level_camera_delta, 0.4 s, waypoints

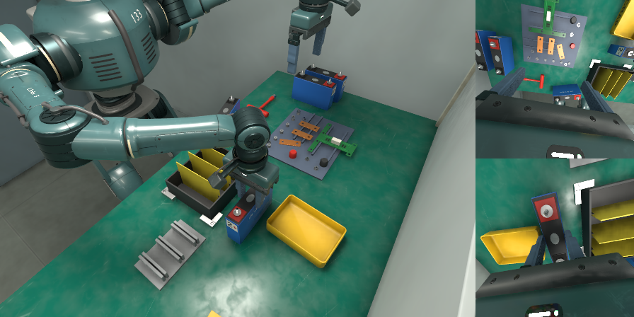R 8 526 363, 0 100 0, -81 0 58, 39. L 158 345 659, -1 100 0, -65 -1 -76, 110. Base. Camera 1425, -3 73 68, 100 4 0

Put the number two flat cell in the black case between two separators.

R500473500501500500490 L500500500500500499500 B500500500
